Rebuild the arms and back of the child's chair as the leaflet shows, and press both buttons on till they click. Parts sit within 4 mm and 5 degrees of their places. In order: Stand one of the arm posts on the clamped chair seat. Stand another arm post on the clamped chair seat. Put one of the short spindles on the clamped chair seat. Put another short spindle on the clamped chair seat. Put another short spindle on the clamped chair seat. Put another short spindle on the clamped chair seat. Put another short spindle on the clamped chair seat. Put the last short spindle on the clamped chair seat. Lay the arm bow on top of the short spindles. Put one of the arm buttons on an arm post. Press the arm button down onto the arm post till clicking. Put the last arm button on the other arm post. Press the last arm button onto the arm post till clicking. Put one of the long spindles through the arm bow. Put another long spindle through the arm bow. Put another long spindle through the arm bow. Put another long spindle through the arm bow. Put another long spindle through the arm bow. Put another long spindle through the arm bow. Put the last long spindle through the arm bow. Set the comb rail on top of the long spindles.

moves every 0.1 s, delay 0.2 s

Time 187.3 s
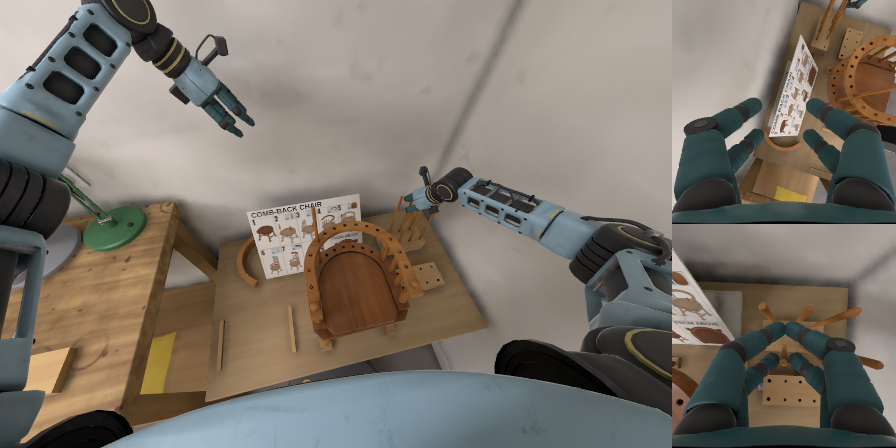C554 R567645374488588547597500526000t519495631i519508631m481512631r481488631e607573283 L445568371542588523549500413042t518529631i519471631m481471631r481529631e409542285 E492554

R500470499
R500463498
R499463498
R500469499t500503498
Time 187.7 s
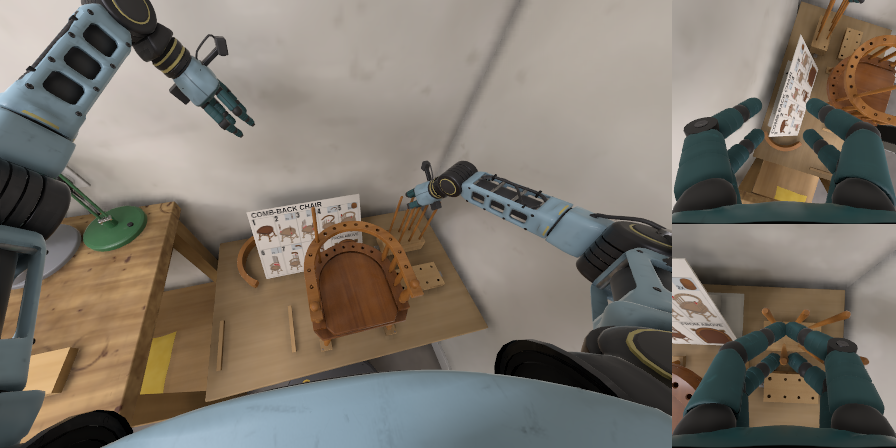C554 R567638374488588547597500526000t519496631i519508631m481511631r481489631e609570282 L445568371542588523549500413042t518529631i519471631m481471631r481529631e409542285 E492554

R499481499i500496498
hold
Rt500502499
hold
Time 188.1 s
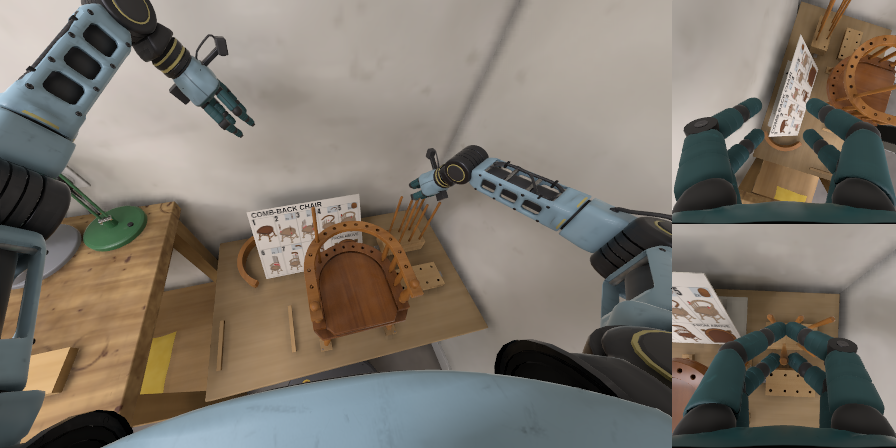C554 R567629374488588547597500526000t519496631i519508631m481511631r481489631e610567282 L445568371542588523549500413042t518529631i519471631m481471631r481529631e409542285 E492554

hold
hold
R500497498
R499488499
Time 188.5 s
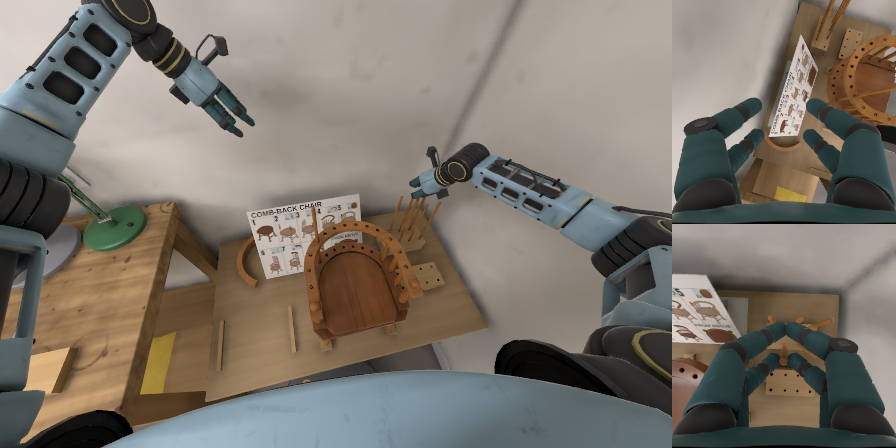C554 R567628374488588547597500526000t519496631i519508631m481511631r481489631e610567281 L445568371542588523549500413042t518529631i519471631m481471631r481529631e409542285 E492554

R499475499
R498459499500499500500
R496445498500498500500e503483503
R492434498500497500500e501480506
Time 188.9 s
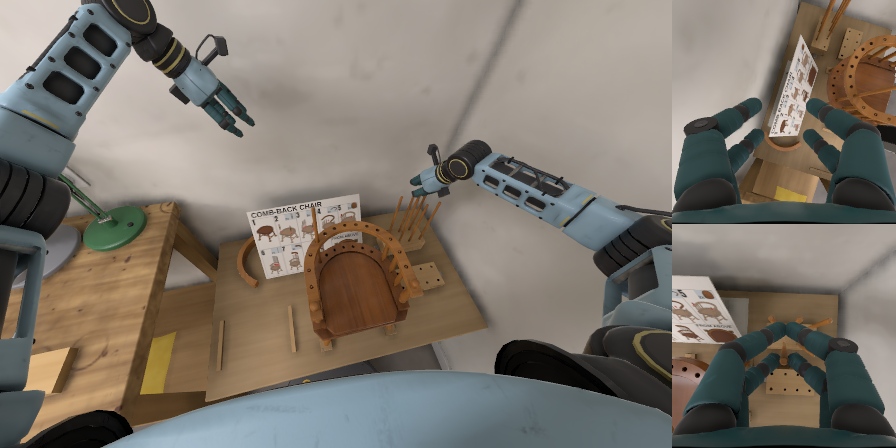C554 R567624374488588547597500526000t519496631i519508631m481511631r481489631e611565281 L445568371542588523549500413042t518529631i519471631m481471631r481529631e408542285 E492554

R487429498500496500500t500502499
R481429498500493500500i500497499
R474430497500491500500
R466434497499488500500
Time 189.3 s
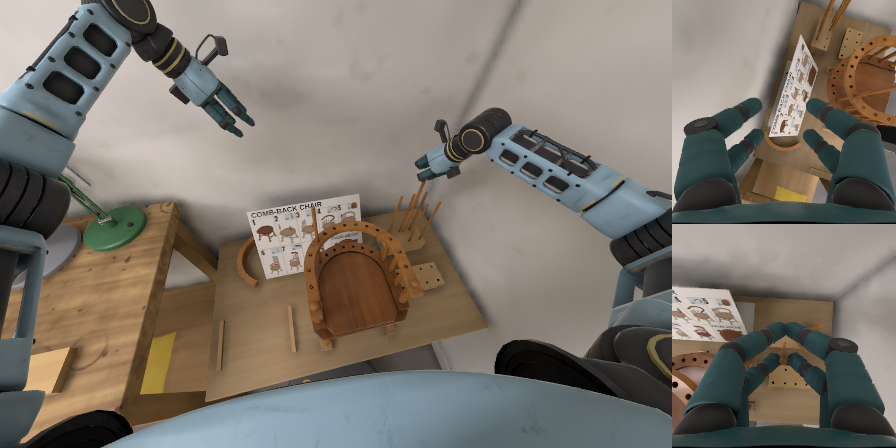C554 R564603374486587546596500529000t519495631i519508631m481511631r481489631e611559283 L445568371542588523549500413042t518529631i519471631m481471631r481529631e408542285 E492554

R458439496499485500500
R448447495499482500500
R441455494500479500500e470488529
R437461491500477500500e468487528
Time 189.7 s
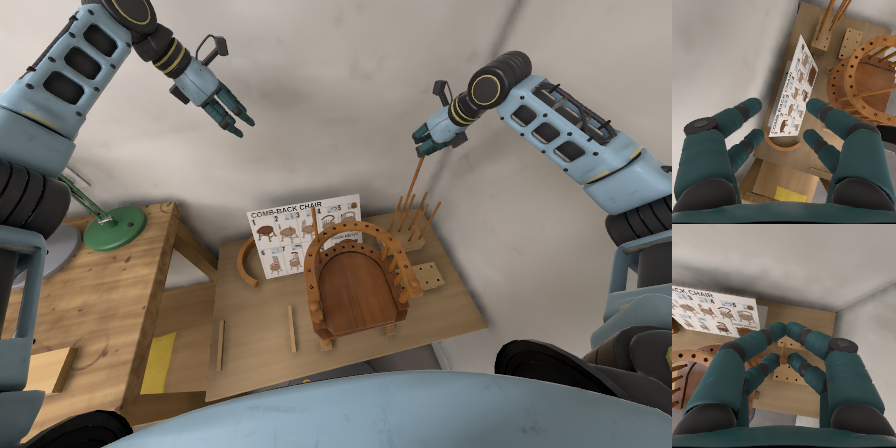C554 R553582373480588544591500542000t519495631i519508631m481511631r481489631e606555290 L445568371542588523549500413042t518529631i519471631m481471631r481529631e408542285 E492554

R436464488500476500500e467486526
R437466482500476501500
R438466476500475501500
R440466470500475501500
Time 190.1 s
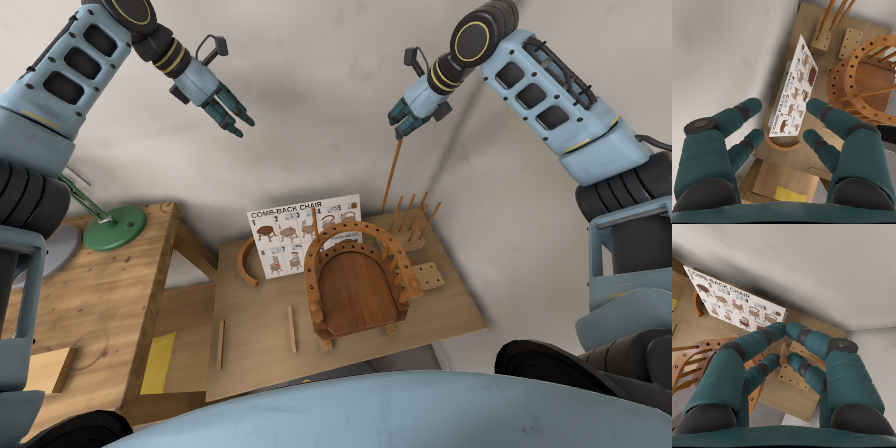C554 R533569370470588537577500564000t519495631i519508631m481511631r481489631e595551299 L445568370542588523549500413042t518529631i519471631m481471631r481529631e409542285 E492554

R444467464500475500500
R448467459500475500500
R451468455500475500500
R454469452500476501500
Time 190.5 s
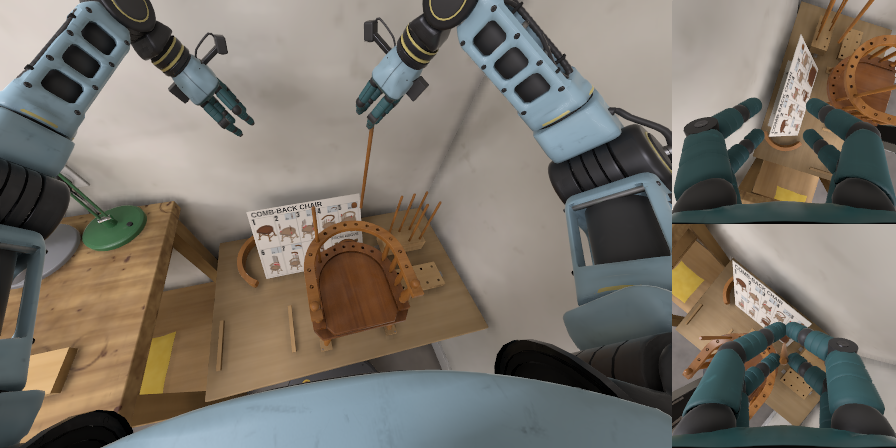C554 R513558361461588527556500583000t519495631i519508631m481511631r481489631e586546304 L445567370542588523549500413042t518529631i519471631m481471631r481529631e409542285 E492554

R457472452500477501500
R461482456499479501500
R466494461499482500500e482496505
R476510471499487500500
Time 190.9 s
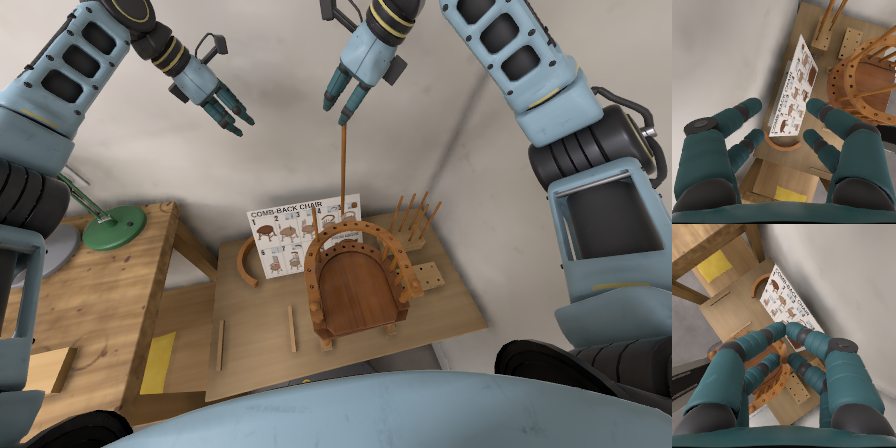C554 R498548346455588516532500595000t519495631i519508631m481511631r481489631e577543307 L445567370542588523549500413042t518529631i519471631m481471631r481529631e409542285 E492554

R485520481500492500500
R494523490500496501500
R499519496
R501512498
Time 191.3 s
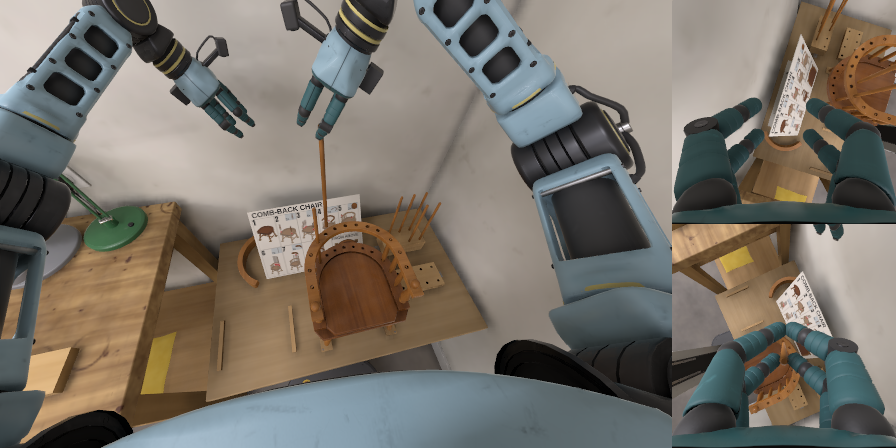C554 R490552337453588509518500598000t519495631i519508631m481511631r481489631e576546308 L445568371542588523549500413042t518529631i519471631m481471631r481529631e409542285 E492554

hold
hold
hold
hold
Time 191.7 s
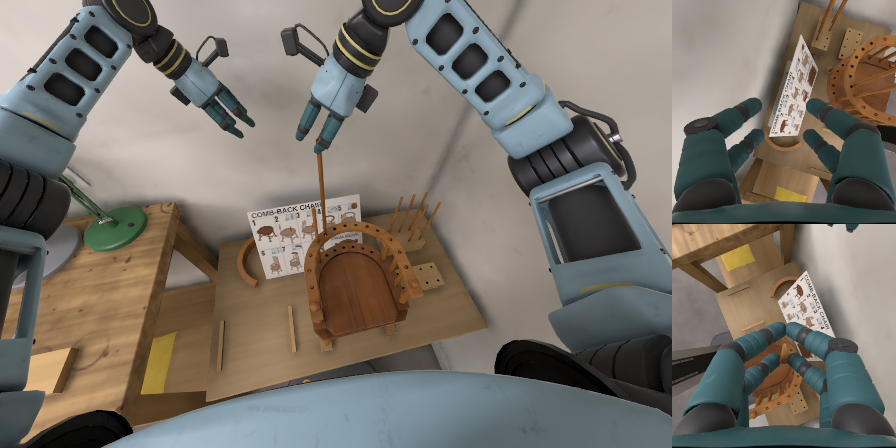C554 R489557336453588508518500598000t519495631i519508631m481511631r481489631e576548307 L445568370542588523549500413042t518529631i519471631m481471631r481529631e409542285 E492554

hold
hold
hold
R501500499
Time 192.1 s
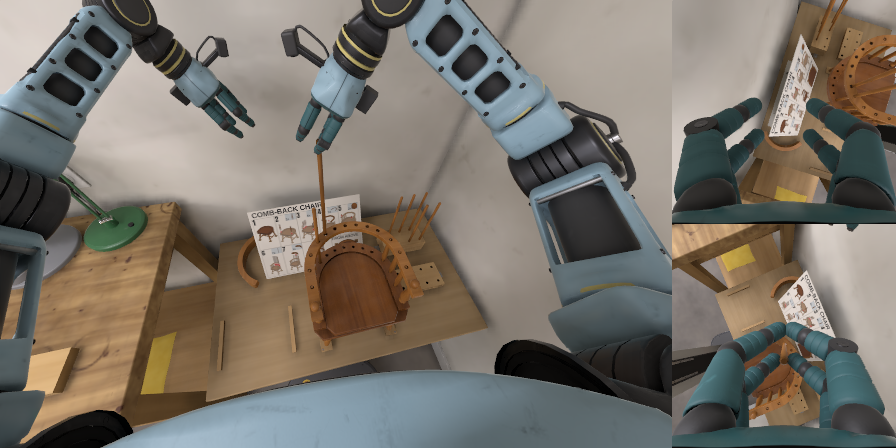C554 R489557336453588508518500598000t519495631i519508631m481511631r481489631e577548307 L445568370542588523549500413042t518529631i519471631m481471631r481529631e409542285 E492554

hold
hold
hold
hold
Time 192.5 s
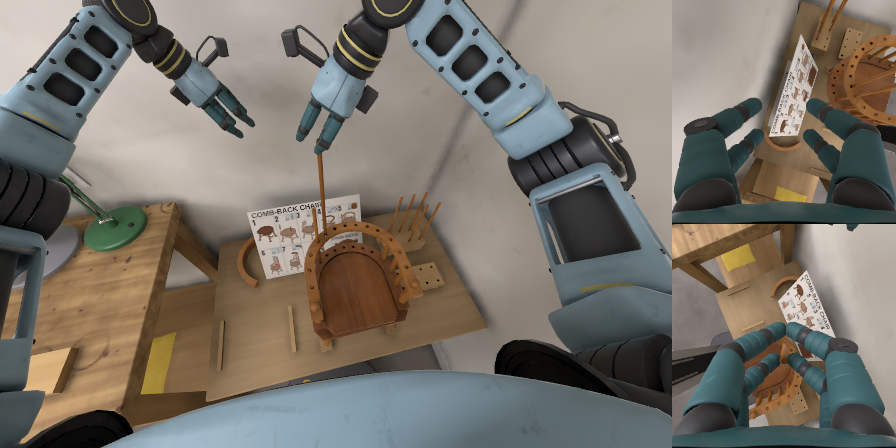C554 R490557336453588508518500598000t519495631i519508631m481511631r481489631e577548307 L445568370542588523549500413042t518529631i519471631m481471631r481529631e409542285 E492554

R501503499
R501506500
R501508500
R500508500
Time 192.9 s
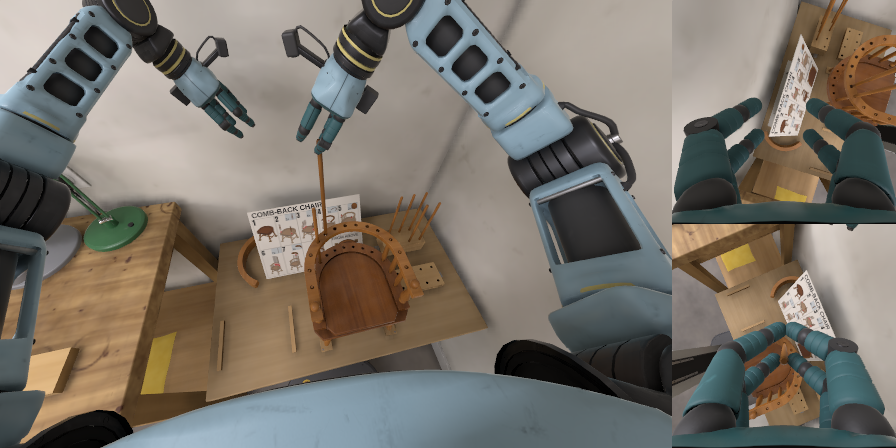C554 R490557336453588508518500598000t519495631i519508631m481511631r481489631e577548307 L445568370542588523549500413042t518529631i519471631m481471631r481529631e409542285 E492554

R500506499
hold
hold
hold
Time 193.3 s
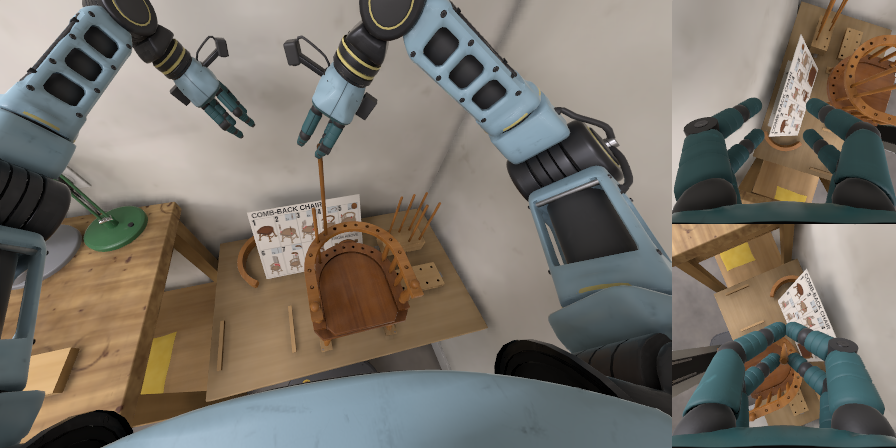C554 R489560337453588508518500598000t519495631i519508631m481511631r481489631e577549307 L445568370542588523549500413042t518529631i519471631m481471631r481529631e409542285 E492554

hold
R501508499
R501517499
R501531498
R502542498t500501499
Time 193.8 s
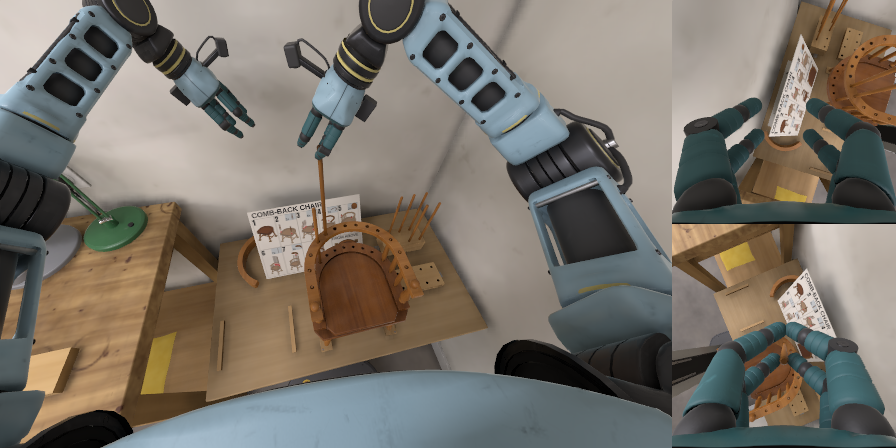C554 R490561337453588508518500598000t519495631i519508631m481511631r481489631e578551307 L445568370542588523549500413042t518529631i519471631m481471631r481529631e409542285 E492554

R502551497
R502555497
R501552496t500502499
R501546497e507518494
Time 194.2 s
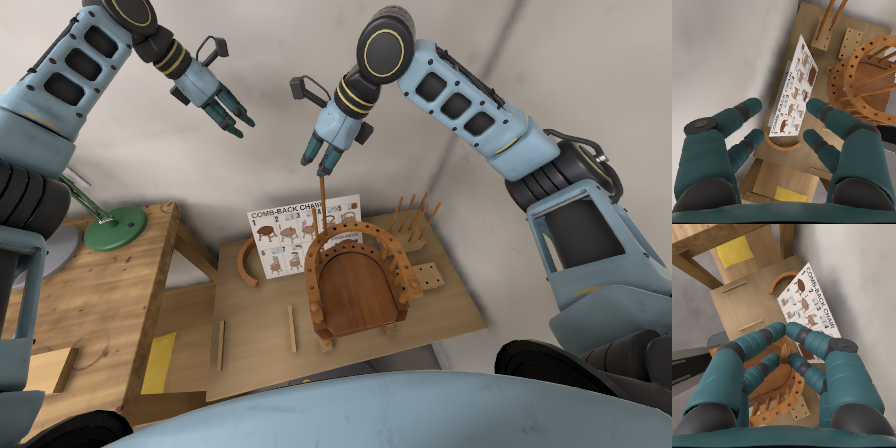C554 R490575336453588508518500598000t519495630i519508631m481511631r481489631e581559305 L445568370542588523549500413042t518529631i519471631m481471631r481529631e409542285 E492554

R501538497
R501532498
R501526499
R501522499
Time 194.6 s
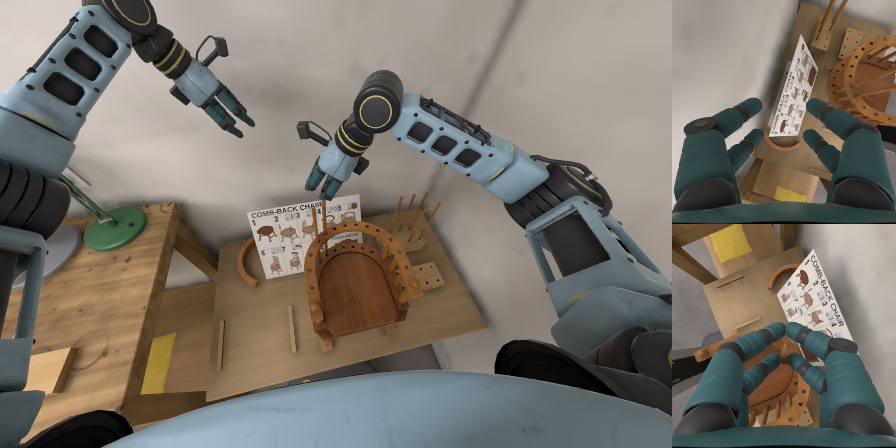C554 R490590336453588508518500598000t519495630i519508631m481511631r481489631e584564303 L445568370542588523549500413042t518529631i519471631m481471631r481529631e409542285 E492554

R501514499
hold
hold
R500500498
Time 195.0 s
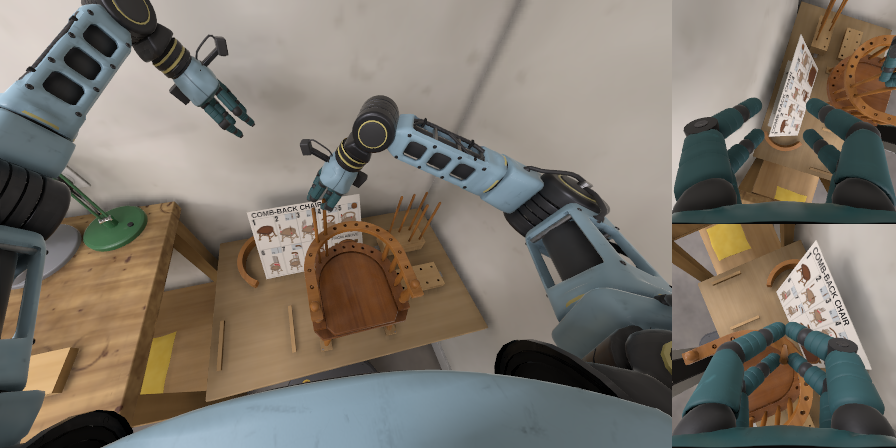C554 R490597336453588508518501598000t519495630i519508631m481511631r481489631e585566302 L445568370542588523549500413042t518529631i519471631m481471631r481529631e409542285 E492554

Rt500503499
hold
Rt500501500i500498499m500496499r500503499
Rt500495501i500503500m500501500r500499500
Rt500488500i500509500m500505500r500495500
Rt500487500i500511500m500507500r500493500
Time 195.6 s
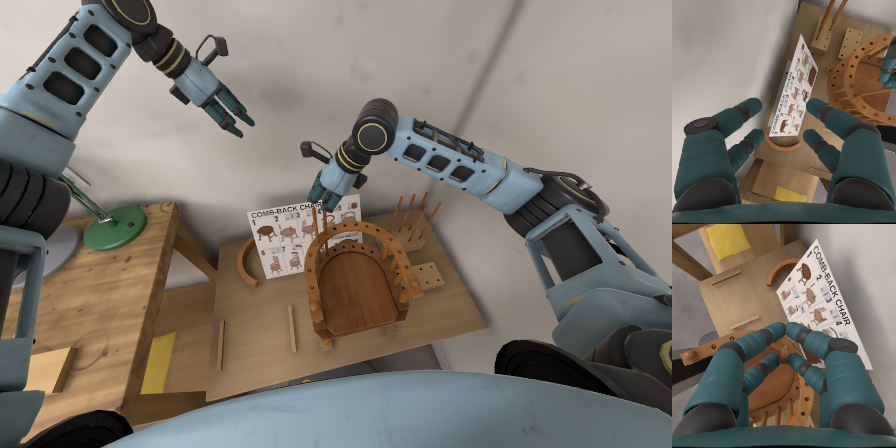C554 R490597336453588508518500598000t519494631i519509631m481511631r481489631e585566302 L445568371542588523549500413042t518529631i519471631m481471631r481529631e409542285 E492554

Ri500508500m500506500
hold
hold
hold
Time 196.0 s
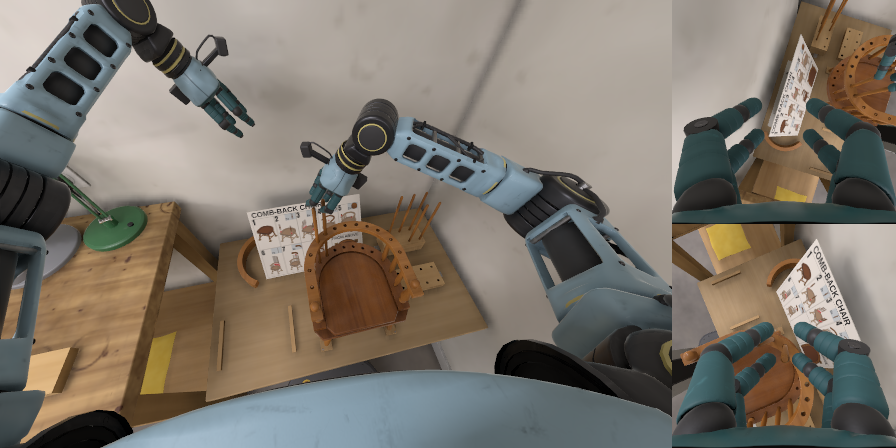C554 R490597336453588508518500598020t519482631i519518631m481518631r481482631e585566302 L445568370542588523549500413042t518529631i519471631m481471631r481529631e409542285 E492554

Rt500501500
Ri500499500
R500494499
R500485499
R507477502500502500500
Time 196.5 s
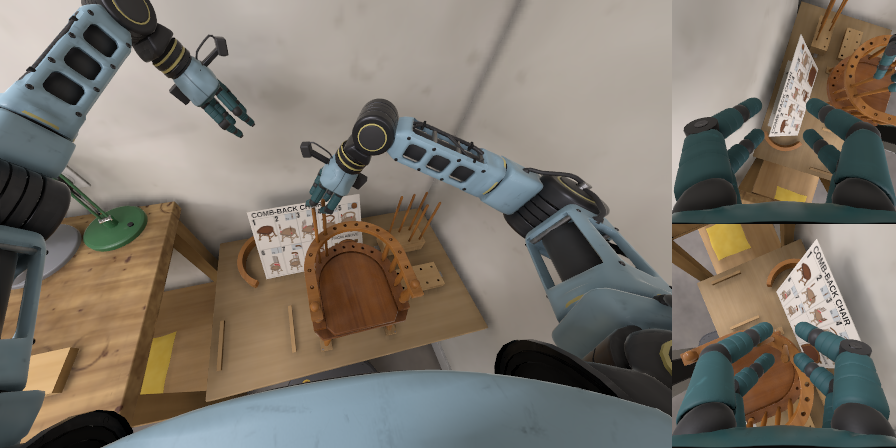C554 R490597336453588508518500598020t519482631i519518631m481518631r481482631e585566302 L445568370542588523549500413042t518529631i519471631m481471631r481529631e409542285 E492554

R518475507500506500500
R532486513500511500500
R545503518500516500500
R553518522500519500500
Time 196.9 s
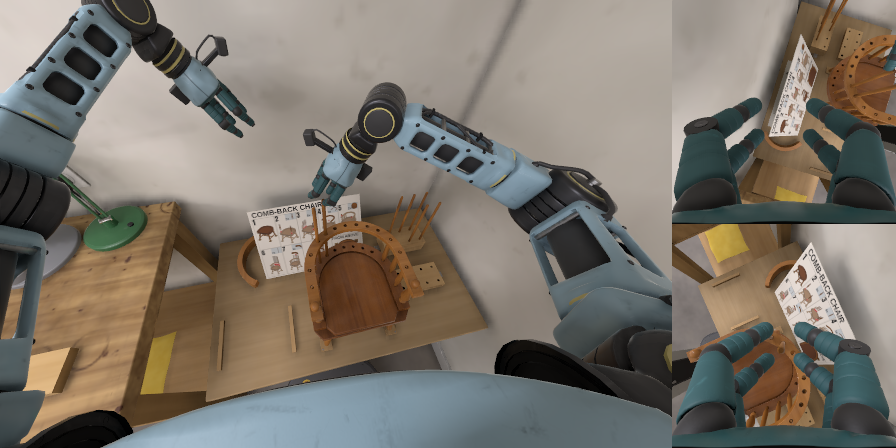C554 R495590338453588511523500597019t519482631i519518631m481518631r481482631e588564301 L445568370542588523549500413042t518529631i519471631m481471631r481529631e409542285 E492554

R557527524500521500500
R558530524500521499500e534501475
R558531524500521499500
R557530524500521499500
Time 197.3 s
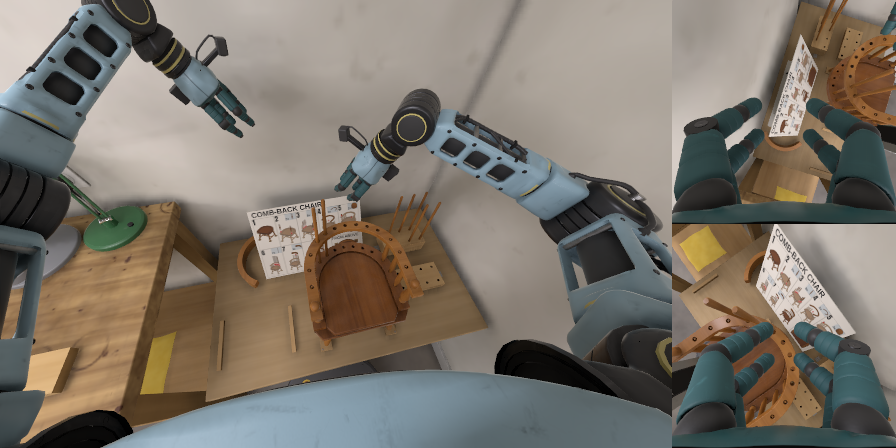C554 R512597346456588521544501590019t519482631i519518631m481518631r481482631e599565294 L445568370542588523549500413042t518529631i519471631m481471631r481529631e408542285 E492554

R557530524500521499500
R557530524500521499500
R557531524500521499500
R557530525501521499500
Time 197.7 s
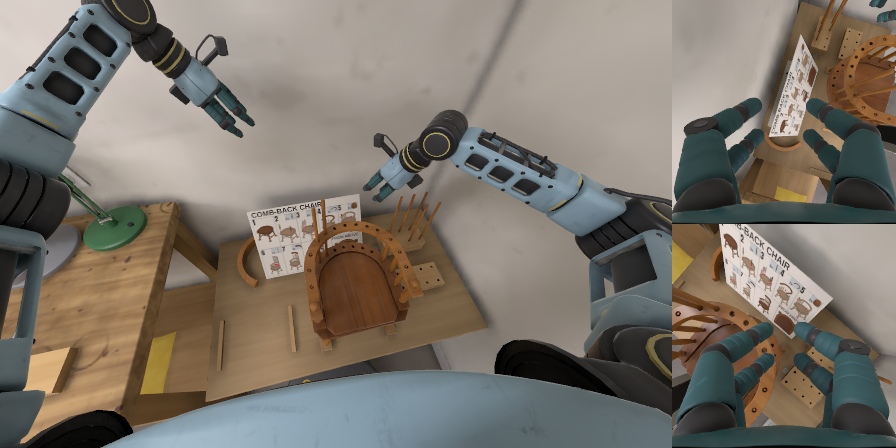C554 R531607355463588530564501577019t519482631i519518631m481518631r481482631e607565286 L445568371542588523549500413042t518529631i519471631m481471631r481529631e409542285 E492554

R557530525501521500500
R557530525501521500500
R557530524500522500500
R557530524500522499500
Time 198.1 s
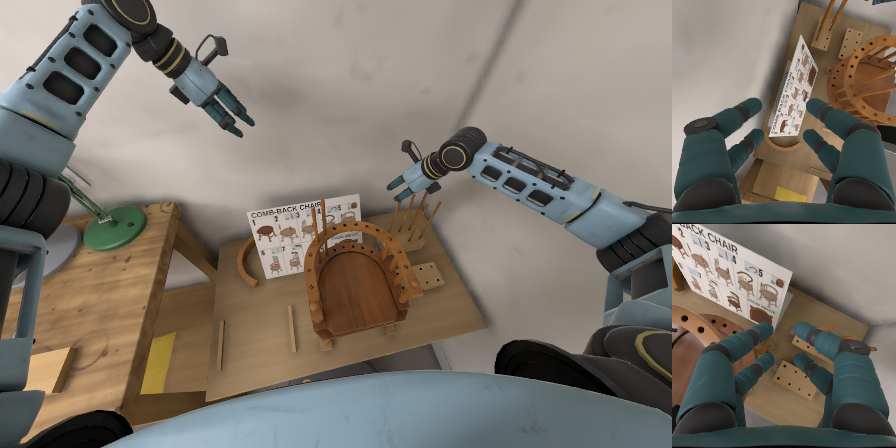C554 R550617364471588538580501560019t519482631i519518631m481518631r481482631e611566281 L445568371542588523549500413042t518529631i519471631m481471631r481529631e409542285 E492554

R556530524500522499500
R553532523501520499500e496506503
R547534521501518499500
R536534516501514499500
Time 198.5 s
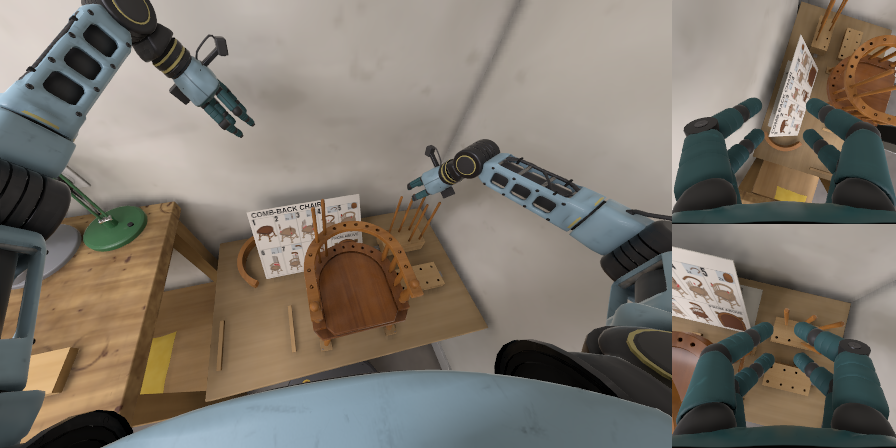C554 R569628372481588543592501539019t519482631i519518631m481518631r481482631e612568279 L445568371542588523549500413042t518529631i519471631m481471631r481529631e408542285 E492554

R522531509
R510523504
R503512500501502499500
hold
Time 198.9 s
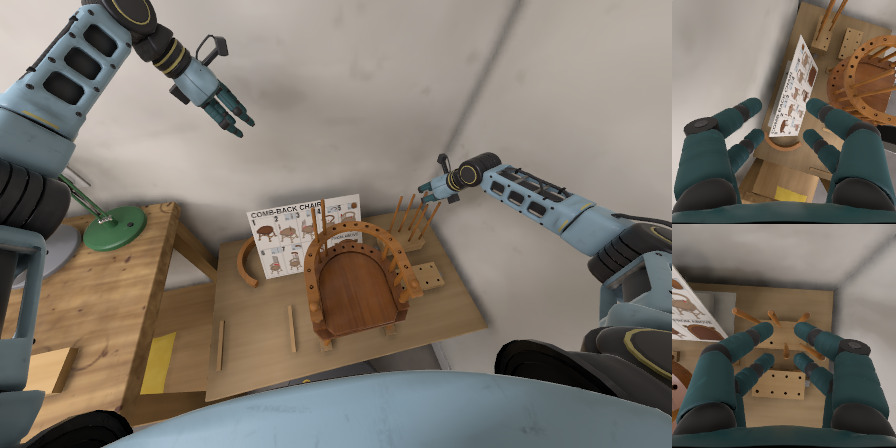C554 R579638376486588545596501528019t519482631i519518631m481518631r481482631e609570280 L445568371542588523549500413042t518529631i519471631m481471631r481529631e408542285 E492554

hold
R499499499500500500500
hold
hold
R499499499
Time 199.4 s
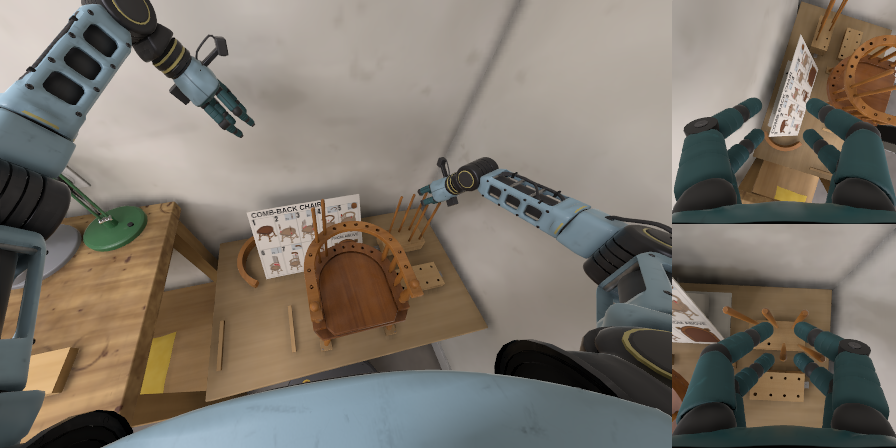C554 R579640377487588546596500527019t519482631i519518631m481518631r481482631e609571281 L445568371542588523549500413042t518529631i519471631m481471631r481529631e408542285 E492554

hold
hold
R498499498
hold
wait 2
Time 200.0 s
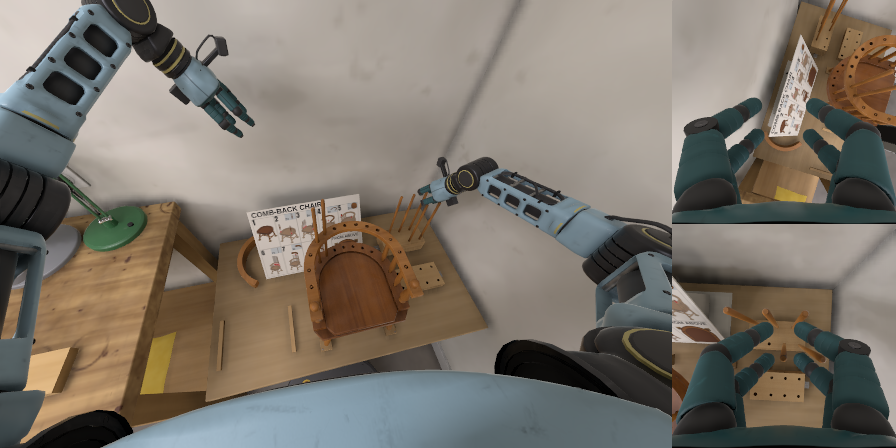C554 R579640377487588546596500527019t519482631i519518631m481518631r481482631e609571281 L445568371542588523549500413042t518529631i519471631m481471631r481529631e408542285 E492554

R499505499
R499511499
R500516498500501500500
R500516498
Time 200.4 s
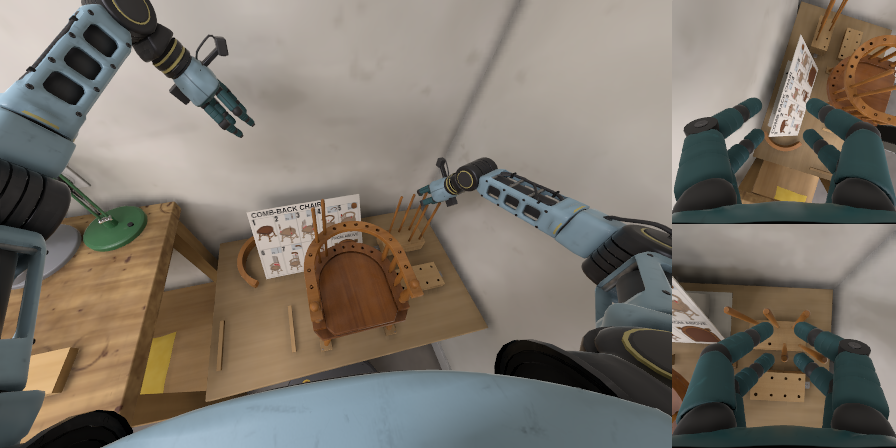C554 R578641377487588546596500527019t519482631i519518631m481518631r481482631e609572281 L445568371542588523549500413042t518529631i519471631m481471631r481529631e408542285 E492554

hold
hold
R500501499
Rt500504500i500496500m500495500r500504500
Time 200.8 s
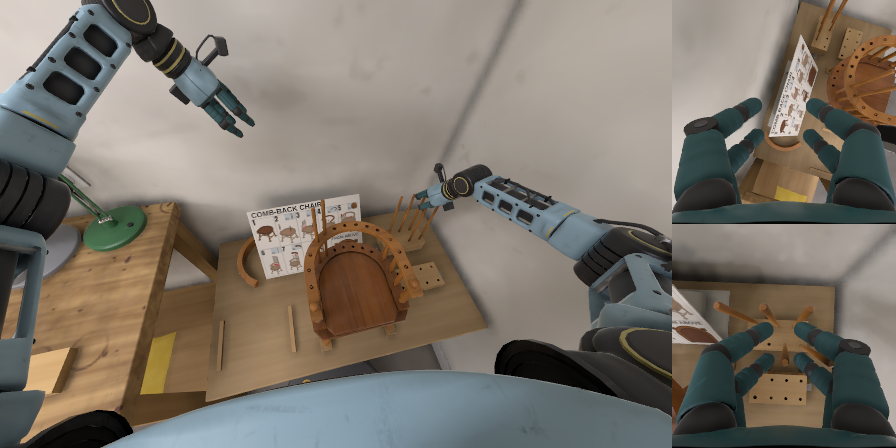C554 R578645376487588546597500526019t519482631i519518631m481518631r481482631e608573281 L445568371542588523549500413042t518529631i519471631m481471631r481529631e408542285 E492554

hold
Rt500504500r500504500
Rt500504500i500496500m500495500r500504500
Rt500504500i500496500m500495500r500504500
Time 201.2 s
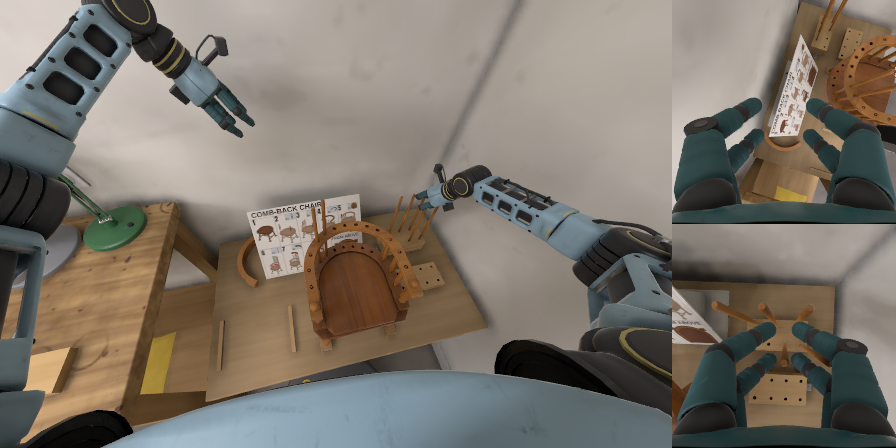C554 R579646376487588546597500526012t519486631i519514631m481514631r481485631e608574281 L445568371542588523549500413042t518529631i519471631m481471631r481529631e408542285 E492554

Rt500504500r500504500
Rt500504500i500496500m500495500r500504500
Rt500504500i500496500m500501500r500499500
Rt500504501r500499500
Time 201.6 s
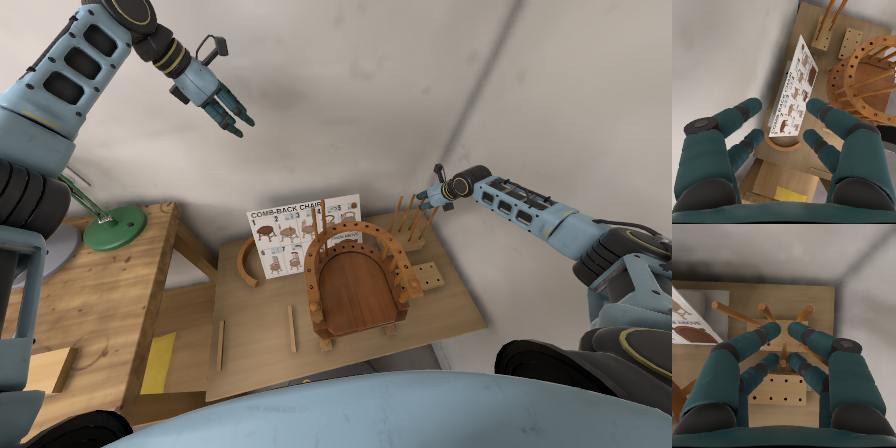C554 R578646376487588546597500526004t519491631i519511631m481511631r481488631e608574281 L445568371542588523549500413042t518529631i519471631m481471631r481529631e408542285 E492554

Rt500504500i500496500m500501499
Ri500496501
R499495499t500503498i500496498m500494498r500505498
R499490498t500504498i500495498m500493498r500507498
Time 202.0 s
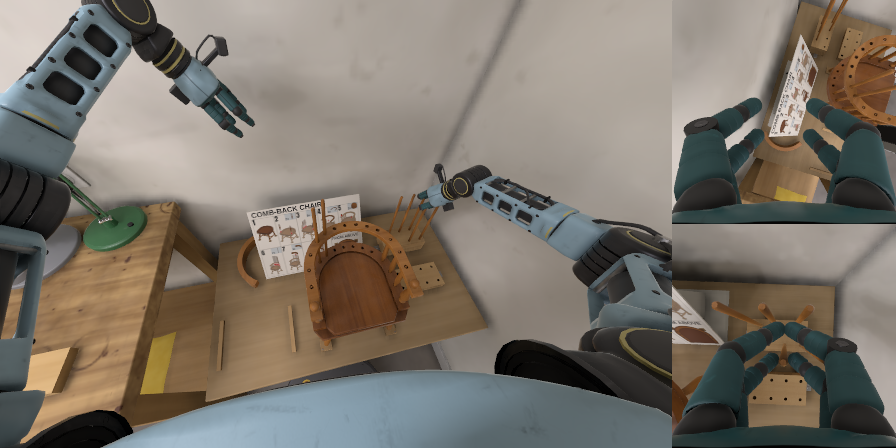C554 R579646376487588546597500526000t519494631i519508631m481512631r481487631e608574281 L445568371542588523549500413042t518529631i519471631m481471631r481529631e408542285 E492554

R499484499m500493498
R500479498
R499470499
R500463499
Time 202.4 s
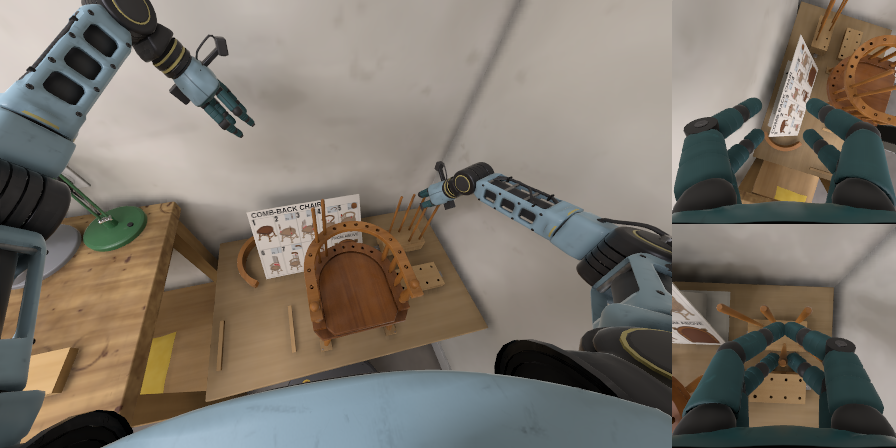C554 R578642376487588546597500526000t519495631i519507631m481510631r481488631e609572281 L445568371542588523549500413042t518529631i519471631m481471631r481529631e408542285 E492554

R499463499
R499469499
R499480499
Rt500503499i500496498
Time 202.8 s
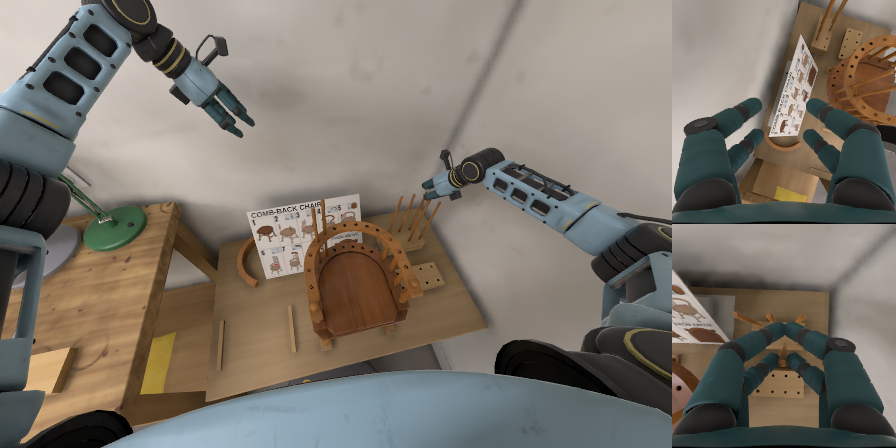C554 R579631376488588546597500526000t519495631i519507631m481510631r481488631e611568280 L445568371542588523549500413042t518529631i519471631m481471631r481529631e408542285 E492554

hold
Rt500502499
hold
hold
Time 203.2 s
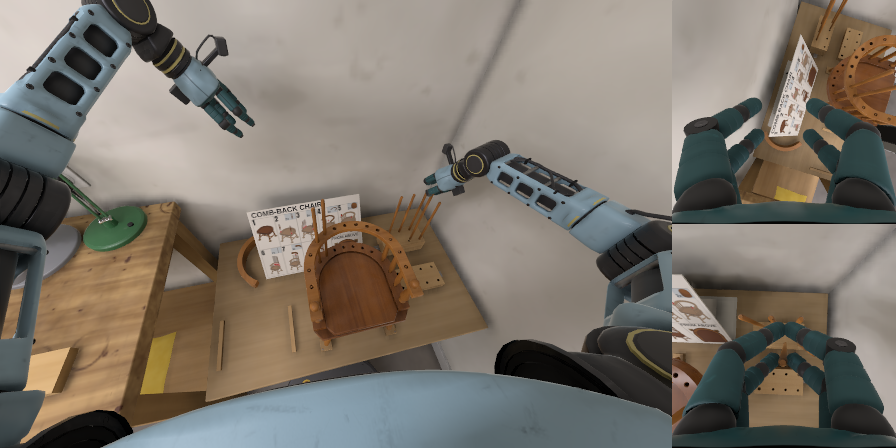C554 R578628377487588546597500526000t519495631i519507631m481510631r481488631e611568280 L445568371542588523549500413042t518529631i519471631m481471631r481529631e408542285 E492554

Ri500497498
hold
R499494498
R499484498
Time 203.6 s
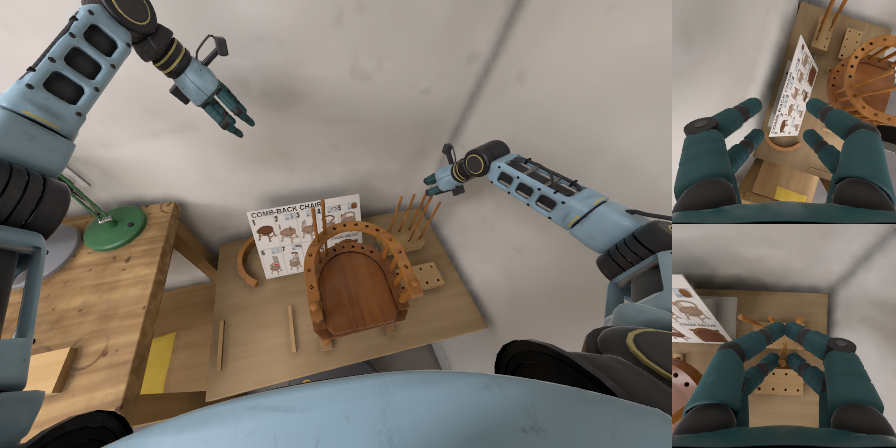C554 R578628377487588546597500526000t519494631i519508631m481510631r481488631e611568280 L445568371542588523549500413042t518529631i519471631m481471631r481529631e408542285 E492554

R496469498501499500500e503488502
R491454498501497500500
R482444499500495500500
R473439498500493500500
